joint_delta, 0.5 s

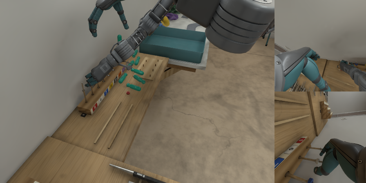R joints 25 26 -50 98 -13 -57 -3, 605 -135 130, 56 -52 -64, 68 73 0, 28, tips 15 17 124, 15 77 125, 6 44 74, -9 40 66. L joints 91 23 -78 108 58 -96 79, 514 -7 422, 0 0 -100, -100 0 0, 96, tips 15 12 123, 21 -106 124, 4 -106 125, -13 -107 122. Torso joints 617. Base. Camera 669 602 667, -30 -70 -65, -92 39 0

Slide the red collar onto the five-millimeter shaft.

R448484488572428417532499t500500500i500500500m500500500r500500499 L500501500501500500500500 B500500500
